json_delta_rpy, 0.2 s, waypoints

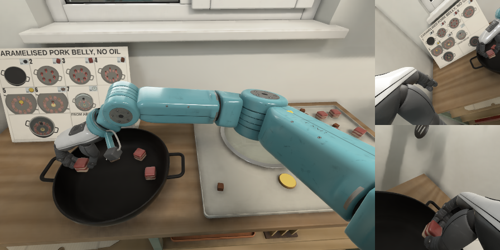R 567 94 78, 9 19 -98, 39 90 21, 24, tips 16 27 124, 21 66 125, 4 66 125. L 410 330 264, 0 0 -100, -100 0 0, 96, tips 15 12 123, 21 -106 124, 4 -106 125. Base. Head -26 42. Camera 218 -36 437, 67 -32 -66, -43 -90 0

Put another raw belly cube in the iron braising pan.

{"right": {"position": {"x": 0.0, "y": -0.1, "z": -28.5}, "rotation": {"roll": -0.1, "pitch": 0.0, "yaw": 0.0}, "grip": 0.09, "thumb": {"thumb_x": 0.7, "thumb_y": 12.1, "thumb_z": -3.5}, "index": {"index_x": 0.2, "index_y": -7.4, "index_z": -1.9}, "middle": {"middle_x": 0.2, "middle_y": -4.4, "middle_z": -1.3}}, "head": {"pan": 0.2, "tilt": 0.1}}
